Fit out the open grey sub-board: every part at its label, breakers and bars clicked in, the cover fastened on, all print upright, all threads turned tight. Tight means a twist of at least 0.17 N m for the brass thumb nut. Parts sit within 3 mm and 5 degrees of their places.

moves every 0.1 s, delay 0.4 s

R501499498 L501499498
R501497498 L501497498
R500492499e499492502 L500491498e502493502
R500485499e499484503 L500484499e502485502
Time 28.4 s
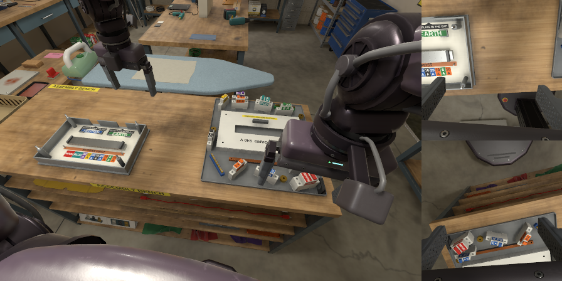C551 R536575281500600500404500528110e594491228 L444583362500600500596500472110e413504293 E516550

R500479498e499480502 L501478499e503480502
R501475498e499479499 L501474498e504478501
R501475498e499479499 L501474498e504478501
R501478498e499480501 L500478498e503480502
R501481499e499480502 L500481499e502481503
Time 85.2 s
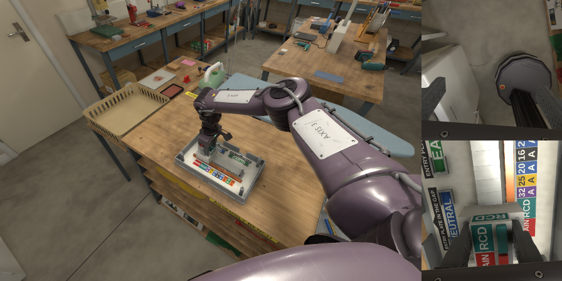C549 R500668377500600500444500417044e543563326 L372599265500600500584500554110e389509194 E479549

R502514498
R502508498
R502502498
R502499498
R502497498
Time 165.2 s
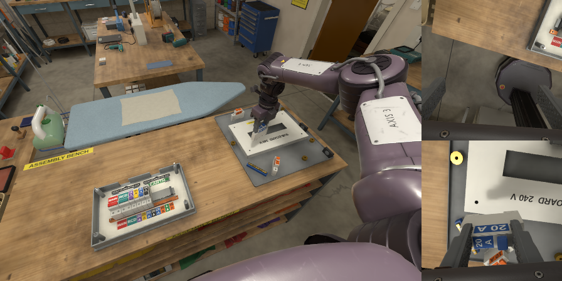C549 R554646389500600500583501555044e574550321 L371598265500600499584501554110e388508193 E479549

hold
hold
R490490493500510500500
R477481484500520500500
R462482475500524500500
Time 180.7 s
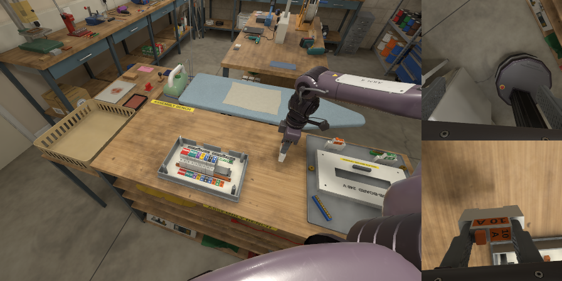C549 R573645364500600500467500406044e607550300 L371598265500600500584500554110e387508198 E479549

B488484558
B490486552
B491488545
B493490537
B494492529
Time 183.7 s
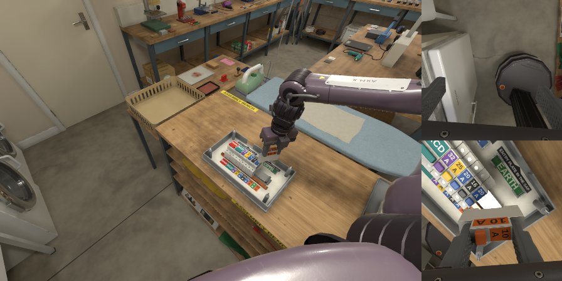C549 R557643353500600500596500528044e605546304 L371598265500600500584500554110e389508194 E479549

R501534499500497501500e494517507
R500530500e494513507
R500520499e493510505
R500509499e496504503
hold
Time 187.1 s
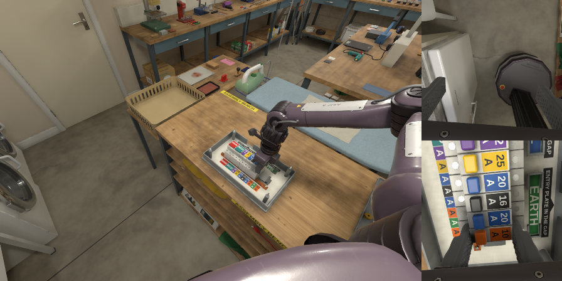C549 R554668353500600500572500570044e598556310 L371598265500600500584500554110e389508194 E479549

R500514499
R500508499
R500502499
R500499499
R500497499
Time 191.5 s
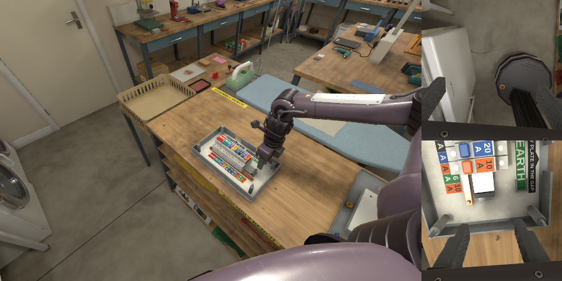C549 R555657353500600500572500569054e603553307 L372598264500600500584500554110e390508193 E479549

B442465491
B441464491
B441465491
B443466491
B445467491
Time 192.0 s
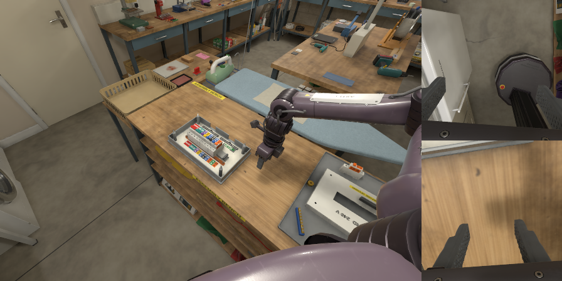C549 R554657353500600500572500570054e602553307 L372598265500600500584500554110e389508193 E479549

B448468491
B452470492
B456473493
B461476494
B467480495
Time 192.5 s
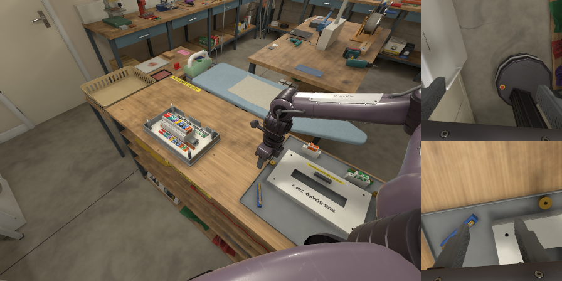C549 R554657353500600500572500570054e601553308 L371598265500600500584500554110e388508194 E479549

B474484496
B480488497
R498499500500500500500 B487492498
hold
hold
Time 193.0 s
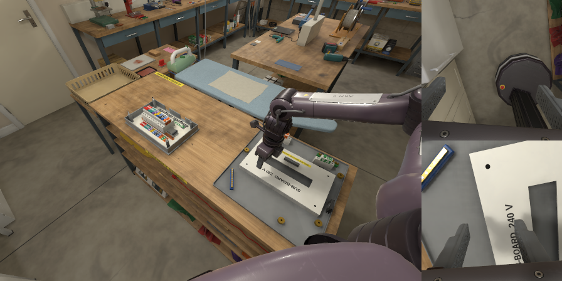C549 R553657354500600500572500570054e600553308 L371598265500600500584500554110e388508195 E479549

hold
hold
hold
hold
hold
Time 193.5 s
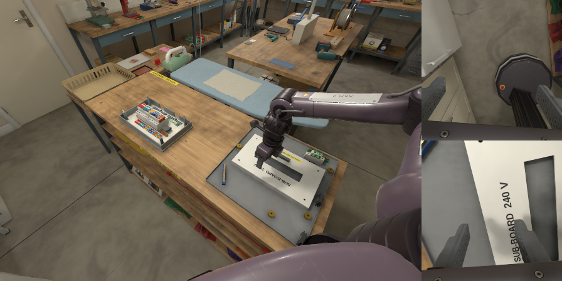C549 R553657354500600500572500570054e600553308 L371598266500600500584500554110e388508195 E479549

hold
hold
hold
R512490503500510500508
R526482507500520500500
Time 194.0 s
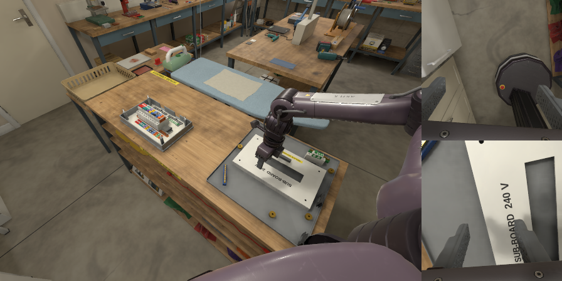C549 R554657353500600500572500569054e602553307 L371598265500600500584500554110e389508194 E479549

R542484511500524500500
R555490515500524500500
R561495519500523500500
R561499520500523500500
R560500519500523500500
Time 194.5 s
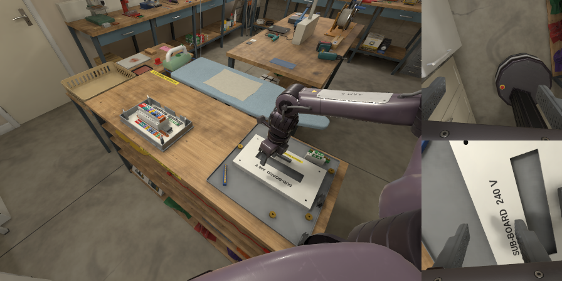C549 R562652356500600500584500554062e607553302 L372598265500600500584500554110e389508194 E479549

R560500518500523499500
R559500518500524499500e490499511
R557502517500524499500
R549504516501523499500
R540509512501523499500
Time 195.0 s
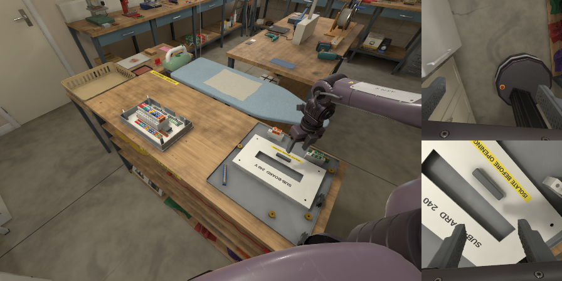C549 R591651365499600500599501516062e609554299 L371598265500600500584500554110e388508194 E479549

R526511508501523499500
R513511503500522499500
R504506500500513500500
hold
R500499498
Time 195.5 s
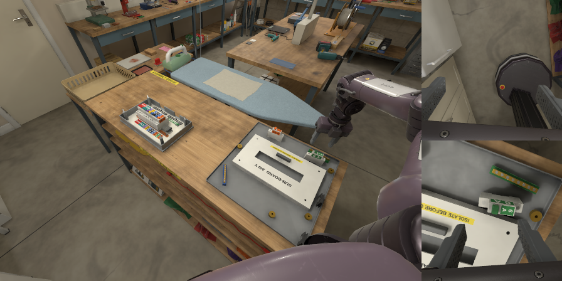C549 R620653374500600500596500471062e602557307 L371598265500600500584500554110e388508194 E479549

hold
hold
hold
hold
R498498498
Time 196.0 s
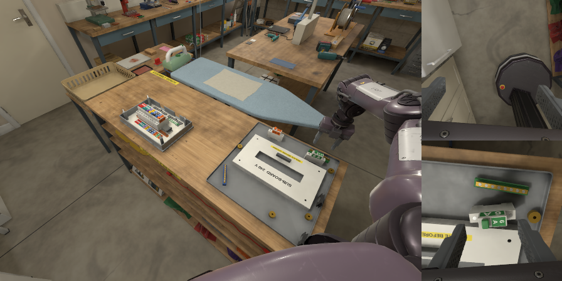C549 R624657375500600500588500452062e598561310 L371598265500600500584500554110e389508194 E479549

R497497498
hold
hold
hold
R496512491500501499500
R494525485
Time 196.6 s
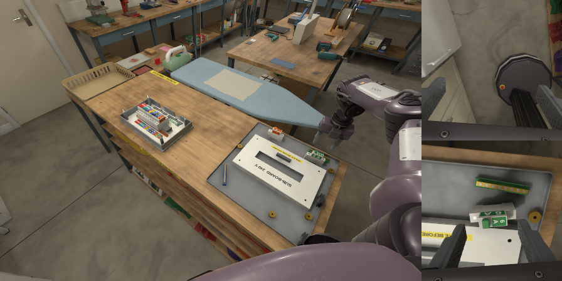C549 R623657375500600500588500452062e598561310 L371598265500600500584500554110e389508194 E479549

R496529488
R498528495
R499522499
R499514499
R499506498
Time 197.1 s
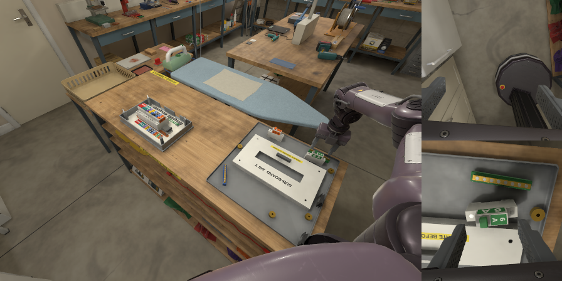C549 R622664372501600499587499451062e601562307 L371598265500600500584500554110e389508194 E479549

R500500498501500500500
hold
R500498498500500500460
R499499498500500500460
R499499499500500500460
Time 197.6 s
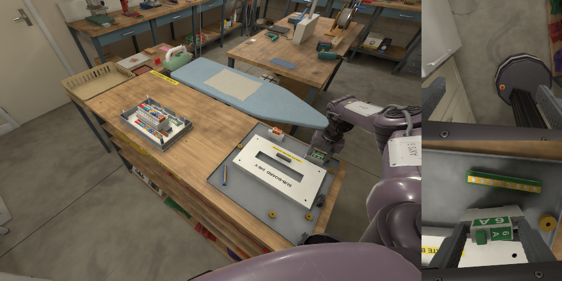C549 R622673372500600500587499451062e598568308 L371598265500600500584500554110e389508193 E479549

R499498499500500500460
R499499498500500500460
R500499498500500500490
R500499498500500500490
R500499498500500500490
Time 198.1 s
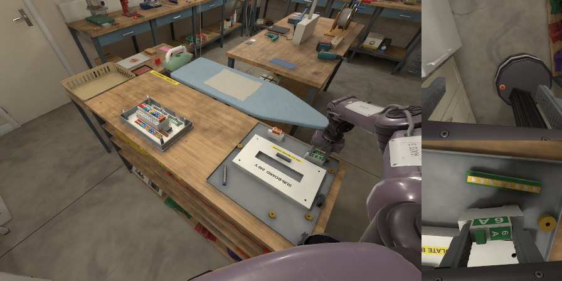C549 R622673372500600500587500451045e598568309 L371598265500600500584500554110e389508194 E479549

hold
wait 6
R499483499
R499466499
R500453498
R499448497
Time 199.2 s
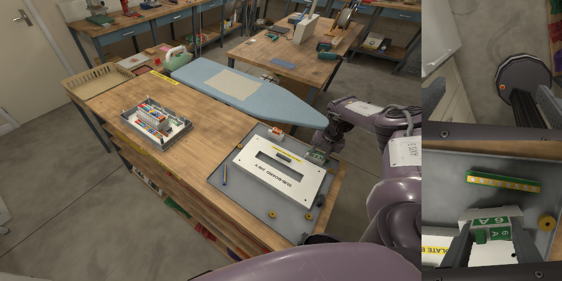C549 R622673372500600500587500451044e598568309 L371598265500600500584500554110e389508194 E479549

R499452498
R499463499
R499480499500500500500
hold
R499499499
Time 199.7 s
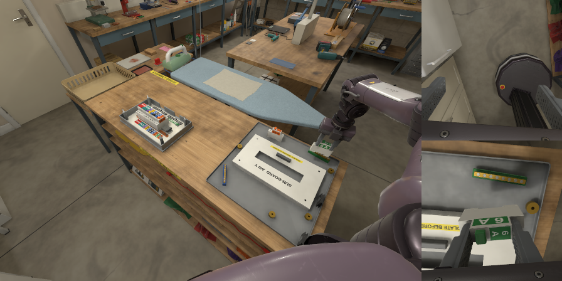C549 R622652372500600500587500451044e604558304 L371598265500600500584500554110e388508194 E479549

hold
R499498498
B504503501
B511508502
B520514504
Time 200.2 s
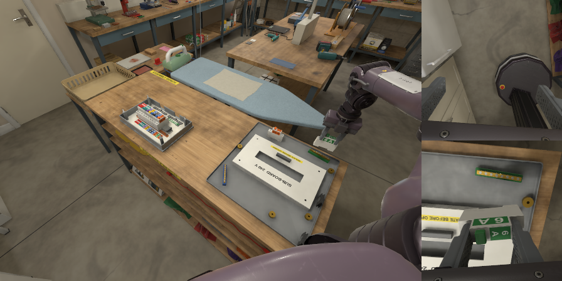C549 R622645372500600500587500451044e606555302 L371598265500600500584500554110e388508194 E479549

B528519505
B534523506
B539527507
B543531509
B547533509
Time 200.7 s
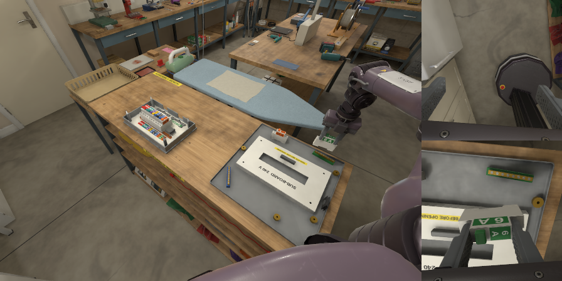C549 R620645373500600500587500451044e606555303 L370598266500600500584500554110e388509195 E479549

B548533509
B549534509
B548534510
B546532509
B542529508
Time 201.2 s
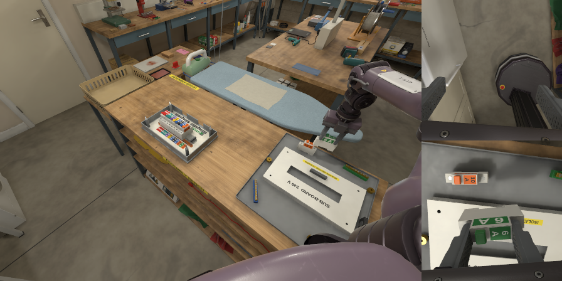C549 R621645372500600500587500451044e609555300 L371598265500600500584500554110e391508193 E479549

B538526507
B532523506
B525518505
B518512504
B510507502
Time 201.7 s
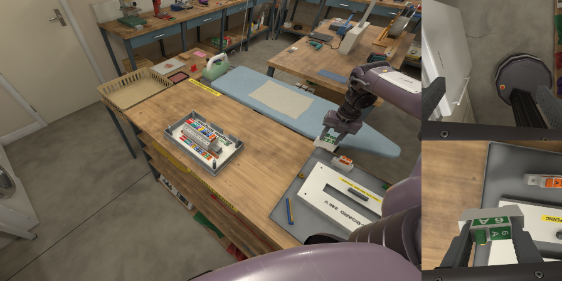C549 R622645371501600500587499451044e610555299 L372598265500600500584500554110e392508192 E479549

hold
hold
hold
hold
hold
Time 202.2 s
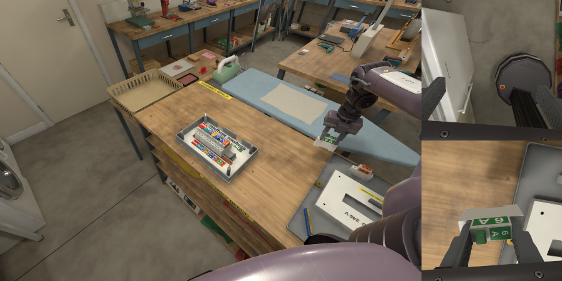C549 R622645371501600500587499451044e608555301 L372598264500600500584500554110e390508192 E479549

hold
hold
hold
hold
hold
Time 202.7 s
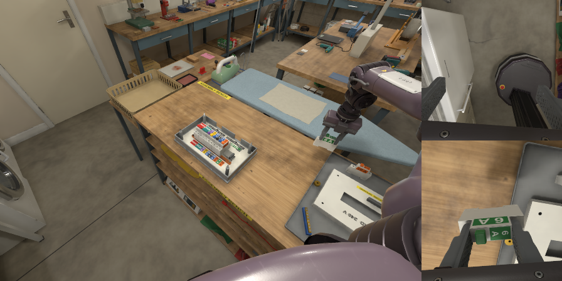C549 R621645372500600500587500451044e606555302 L371598265500600500584500554110e388508194 E479549

R486489500500491500500
R469481502500481500500
R452483503500478500500
R440490502500479500500
R434495503500479500500
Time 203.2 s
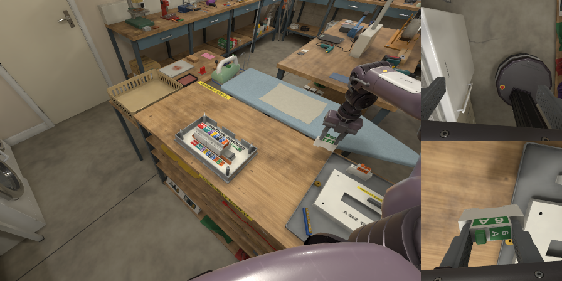C549 R621645372500600500588500453044e606555302 L371598265500600500584500554110e388508194 E479549

R433497504500478500500
R434499504500478500500e478491520
R434499503500479501500e474489522
R434498504500479501500e470492523
R433499503500478500500
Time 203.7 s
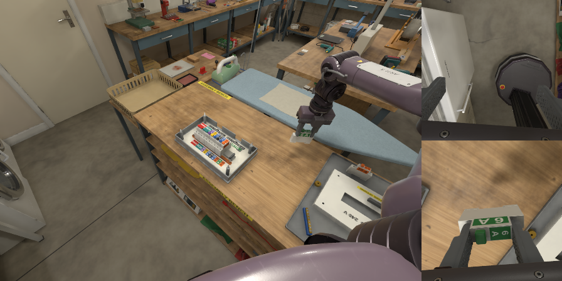C549 R591639375501600500600499492044e605552303 L371598265500600500584500554110e389508194 E479549

R434499503500478500500
R435500504500479501500
R436503504501479501500
R441508503501479500500
R456517502500480500500
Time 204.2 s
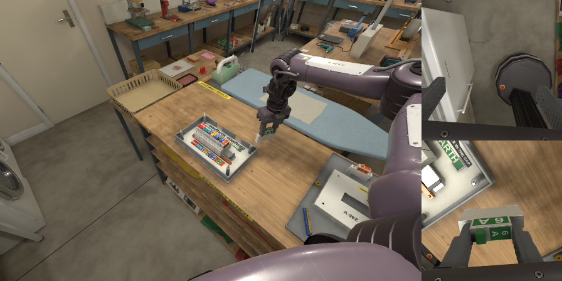C549 R555639377501600500594499534044e592548315 L371598265500600500584500554110e389508194 E479549

R473527501500483501500
R489536500500490501500
R499539499
R503533499
R502521499
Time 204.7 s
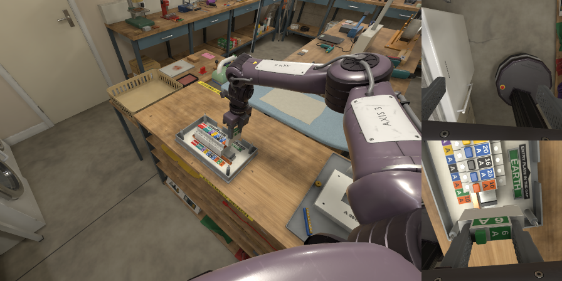C549 R524647380500600500571500570044e568552325 L372599265500600500584500554110e390508193 E479549

R502509499501500500500
R501502499
hold
hold
hold
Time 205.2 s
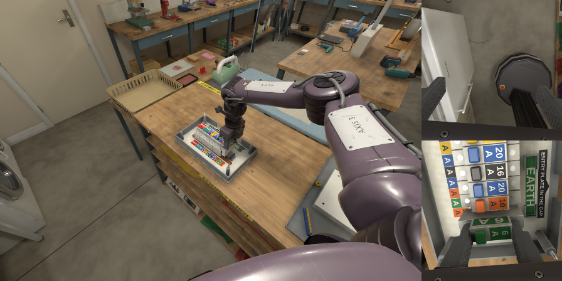C549 R523662380500600500569500572044e563559326 L372598265500600500584500554110e389508193 E479549

hold
R502499499
R503499499
hold
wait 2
R498503501
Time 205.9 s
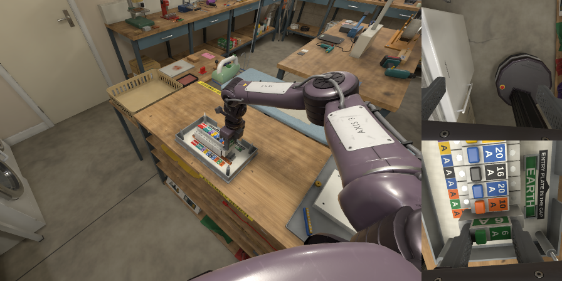C549 R523662380500600500569500572044e563560326 L372598265500600500584500554110e389508193 E479549

R496506503
R498504502
hold
R501499498
hold
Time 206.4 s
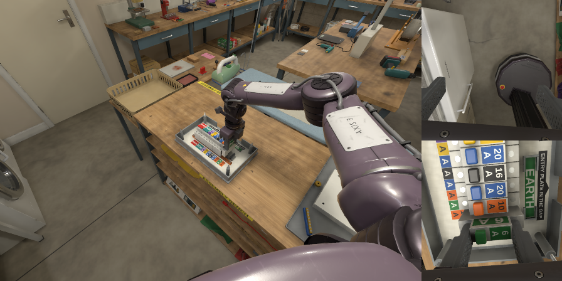C549 R522664381500600500569500572044e562560326 L372598265500600500584500554110e389508193 E479549

hold
hold
R500500500
R499502501
R500504500
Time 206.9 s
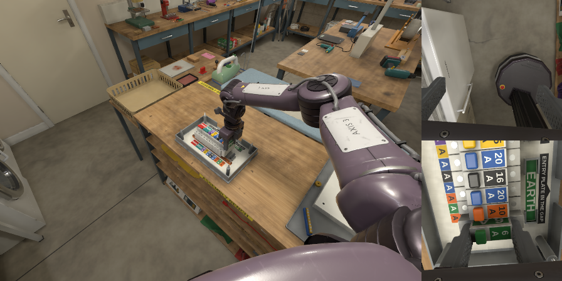C549 R522664381500600500569500572044e561561326 L372598265500600500584500554110e389508193 E479549

R500505499500500500500
R500504498
R499502498
R499500498
R499500498
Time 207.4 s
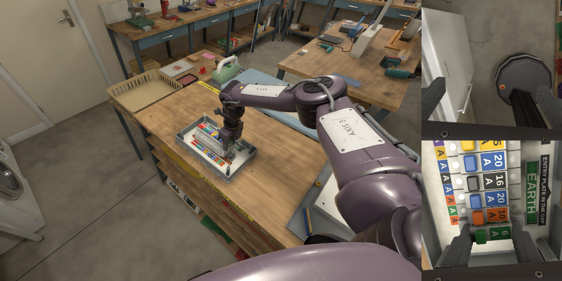C549 R522666382500600500570500572044e559562326 L372598265500600500584500554110e389508193 E479549

R500501498
R501502499
hold
hold
hold
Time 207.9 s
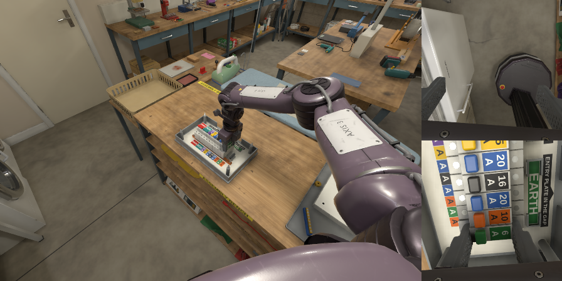C549 R521667381501600500570499572044e558563326 L372598265500600500584500554110e389508193 E479549

R501505499
R501510499
R501513499
R501515499
R501515499
R501514499
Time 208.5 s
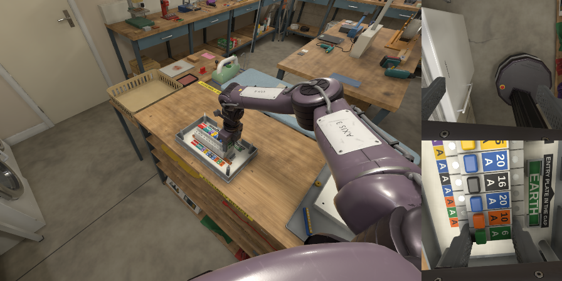C549 R521668382500600500570500572044e558563326 L372598265500600500584500554110e389508194 E479549

R501508499
R501502499
R501499499
R501497499
R500496499
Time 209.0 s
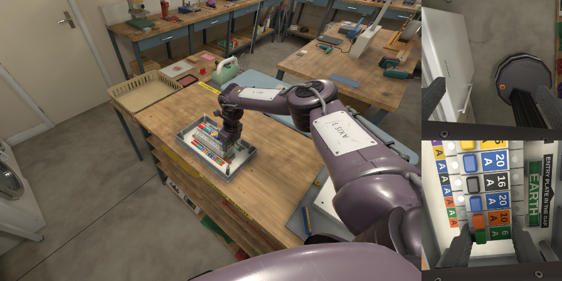C549 R521668383500600500570500572044e557564328 L371599266500600500584500554110e389509196 E479549

hold
hold
hold
R500497499499500500510
hold
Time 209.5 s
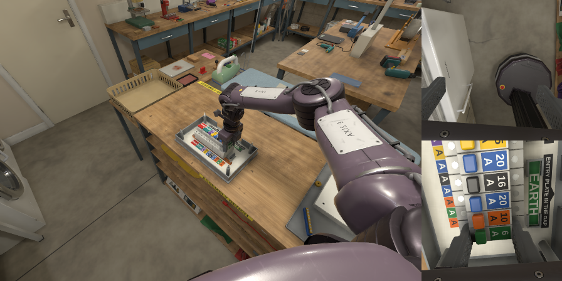C549 R521668381500600500570500572044e559563326 L371598265500600500584500554110e389508194 E479549

hold
hold
hold
hold
hold
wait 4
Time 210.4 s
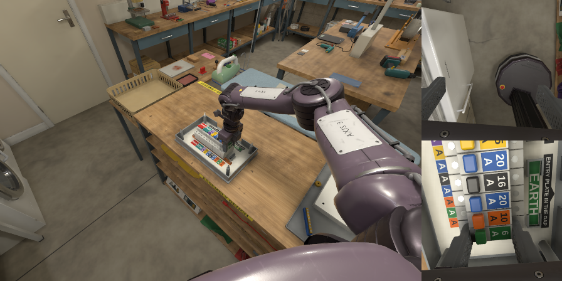C549 R521668381500600500570500572044e558563326 L372598265500600500584500554110e389508193 E479549

hold
hold
hold
R502499498
hold
hold
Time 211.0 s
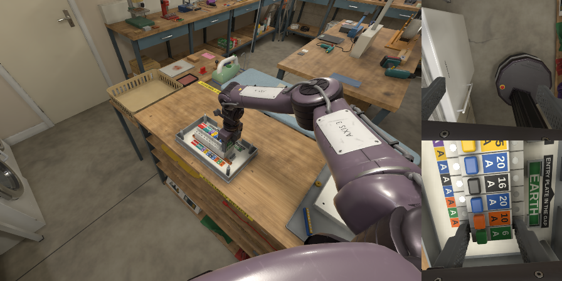C549 R521667382500600499570500572054e558563326 L372598265500600500584500554110e389508193 E479549

hold
R501490498
R501480498
R502475499
R502477499
R501487498
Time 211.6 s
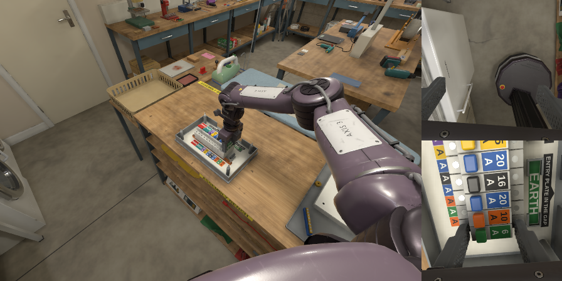C549 R522667381500600499570500572054e558563326 L372598265500600500584500554110e389508193 E479549

R501496499
hold
hold
hold
hold
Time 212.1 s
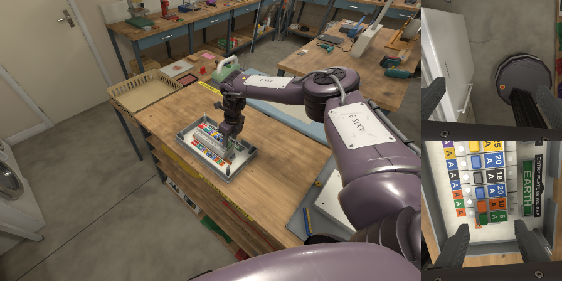C549 R521657381500600500570500572054e562557326 L372598265500600500584500554110e389508194 E479549

B500496495
B498486481
B496474464
R507501500500500501500 B494466453
B494465453
B496472464
